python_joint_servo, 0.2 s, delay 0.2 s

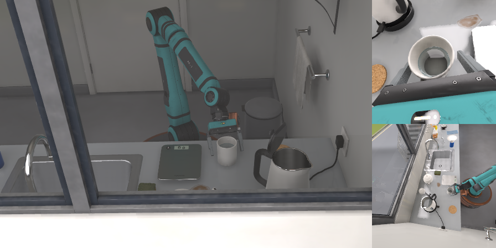R joints 15 -21 131 -34 25 -137, 554 -188 55, 64 -42 -65, -55 -84 0, 110. Camera 1560 -1226 1216, -63 52 -58, 67 74 -6
arm.servo_j([0.265, -0.359, 2.292, -0.591, 0.434, -2.388])
arm.gripper.move(0.110)

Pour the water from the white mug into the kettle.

arm.servo_j([0.265, -0.358, 2.292, -0.589, 0.436, -2.391])
arm.gripper.move(0.067)
